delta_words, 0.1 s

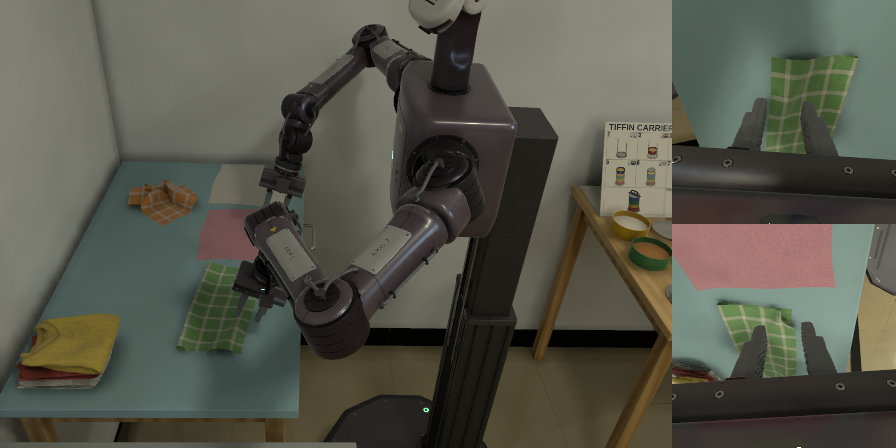R -125 884 1298, -26 91 -31, 96 26 -5, 33. L -145 898 956, -34 94 11, -94 -34 5, 33. Base. Camera 1868, 2 57 82, 100 -4 0

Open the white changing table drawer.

R left 1 down 3 away 9 tipnear 1 L left 2 up 1 away 8 tipnear 1 B509458486
